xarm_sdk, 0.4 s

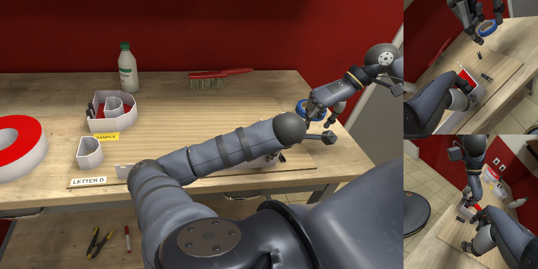R 422 -236 133, 0 1 -100, 14 99 0, 30, tips 15 16 124, 15 78 125, 6 43 74, -10 40 66, -21 39 60. L 406 -86 55, 0 -1 -100, -92 39 -1, 0, tips 17 -43 123, 21 -55 126, 5 -52 124, -12 -48 121, -28 -49 110. Base. Camera -5 281 587, 69 -27 -67, -31 -95 6
right.set_servo_cartesian([421.8, -235.9, 132.6, 179.7, -0.1, 172.1])
right.set_gripper_position(268)
right.move_thumb(14.7, 15.6, 124.3)
right.move_index(15.1, 78.4, 125.4)
right.move_middle(6.0, 43.3, 74.2)
right.move_ring(-9.7, 40.4, 66.1)
right.move_little(-21.3, 39.3, 59.7)
left.set_servo_cartesian([406.0, -85.8, 55.3, -179.6, -0.2, -112.7])
left.set_gripper_position(0)
left.move_thumb(17.2, -43.2, 123.2)
left.move_index(21.4, -55.2, 125.6)
left.move_middle(5.4, -51.6, 124.4)
left.move_ring(-11.7, -47.5, 121.1)
left.move_little(-27.7, -49.3, 109.6)
base.move(0.0, 0.0, 0.0)

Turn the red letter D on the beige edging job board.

right.set_servo_cartesian([422.1, -236.2, 132.7, 179.7, -0.1, 172.1])
right.set_gripper_position(269)
right.move_thumb(14.7, 15.7, 124.5)
right.move_index(14.5, 78.5, 125.2)
right.move_middle(6.0, 43.6, 73.8)
right.move_little(-21.4, 39.5, 59.7)
left.set_servo_cartesian([395.1, -87.9, 55.1, -179.9, 0.3, -111.7])
left.set_gripper_position(1)
left.move_thumb(22.4, -87.2, 91.4)
left.move_index(18.3, -24.6, 108.5)
left.move_middle(5.3, -38.1, 116.1)
left.move_ring(-10.6, -41.8, 118.2)
left.move_little(-27.6, -49.3, 109.6)
base.move(-0.1, 0.0, 0.0)
